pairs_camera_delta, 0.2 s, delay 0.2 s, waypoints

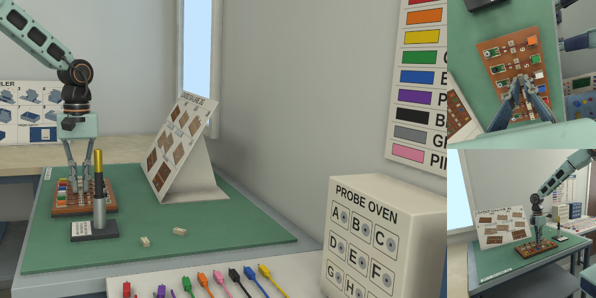R -367 89 1102, -2 98 20, -94 4 -32, 11. Base. Camera 374, 3 -98 -20

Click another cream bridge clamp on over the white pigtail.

position x=+0 y=+0 z=+0 rotation rx=-0.4 ry=-0.1 rz=+0.0 grip=+12
